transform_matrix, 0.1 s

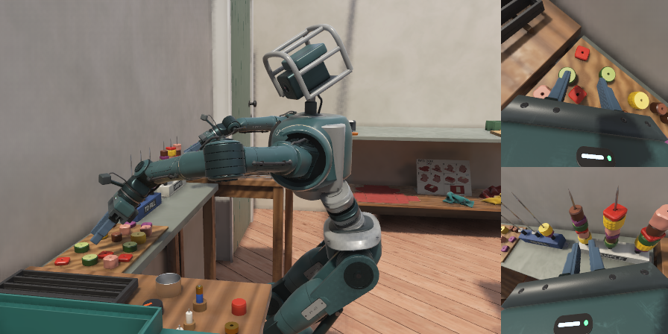R 528 -281 950, 79 35 -50, 41 -91 -1, 16. L 558 406 852, 60 32 -73, 47 -88 1, 50. Base. Camera -26 1418 1264, 17 -96 -21, -99 -17 0
right matrix: 0.461 0.407 0.789 0.528 0.199 -0.914 0.355 -0.281 0.865 -0.007 -0.502 0.950; gripper: 0.016
left matrix: 0.643 0.472 0.603 0.558 0.349 -0.882 0.318 0.406 0.682 0.006 -0.732 0.852; gripper: 0.050
base: 0.000 0.000 0.000

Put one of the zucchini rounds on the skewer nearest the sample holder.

right matrix: 0.461 0.406 0.789 0.528 0.199 -0.914 0.354 -0.281 0.865 -0.006 -0.503 0.950
left matrix: 0.631 0.502 0.592 0.558 0.371 -0.865 0.338 0.436 0.682 0.006 -0.732 0.845
